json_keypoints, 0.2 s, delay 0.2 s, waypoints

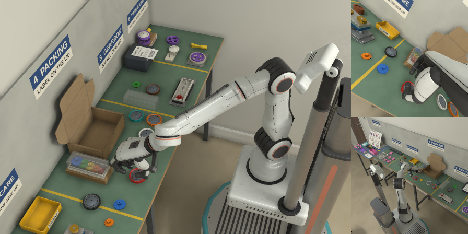R 534 319 54, 5 0 -100, 100 5 5, 17, tips 24 39 155, 24 94 157, 9 62 105, -14 57 94, -31 55 84. Base. Camera 43 1178 1380, 23 -65 -72, -94 -33 -1
{"arm": {"points": [528.9, 318.6, 173.7, 515.7, 317.9, 53.0, 553.1, 319.8, 54.7], "thumb": [24.1, 39.1, 154.8], "index": [24.2, 93.9, 156.5], "middle": [9.0, 61.9, 104.9], "ring": [-13.8, 57.1, 93.7], "little": [-30.7, 55.4, 84.3]}, "base": [0.0, 0.0, 0.000]}

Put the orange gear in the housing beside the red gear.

{"arm": {"points": [533.7, 420.0, 161.8, 519.7, 421.3, 41.1, 557.2, 422.2, 42.6], "thumb": [24.1, 38.9, 154.9], "index": [24.2, 93.7, 156.4], "middle": [9.0, 62.1, 104.2], "little": [-30.3, 55.8, 83.9]}, "base": [-0.4, 0.4, 0.000]}
